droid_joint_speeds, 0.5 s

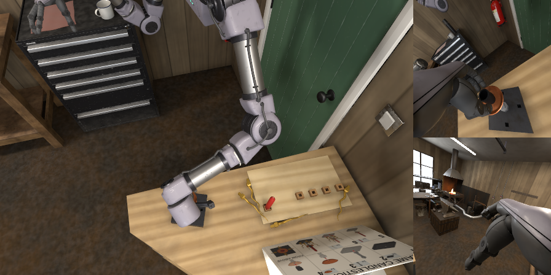R joints 17 5 135 38 -90 12, 503 -147 538, 22 52 -83, 88 26 40, 96, tips 15 -12 123, 26 105 124, 5 106 125, -16 106 122, -40 102 103. L joints -5 43 83 80 -90 -108, 302 454 166, 0 -1 -100, 16 99 -1, 41, tips 16 -19 124, 23 -75 126, 5 -75 125, -11 -40 66, -27 -38 60. Torso joints 754. Base. Camera 354 775 1100, -21 -48 -85, -91 42 -1

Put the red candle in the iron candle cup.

[0.00, 0.00, 0.00, 0.00, 0.00, 0.00, 0.00, 0.000, 0.000, 0.000, 0.000, 0.000, 0.000, 0.000, 0.000, 0.000, 0.000, 0.000, 0.000, 0.000, 0.000, 0.000, 0.06, 0.13, 0.18, 0.21, 0.39, -0.10, 0.58, 0.000, 0.000, 0.000, 0.000, 0.000, 0.000, 0.000, 0.000, 0.000, 0.000, 0.000, 0.000, 0.000, 0.000, 0.000, 0.000, 0.000, 0.000, 0.000]
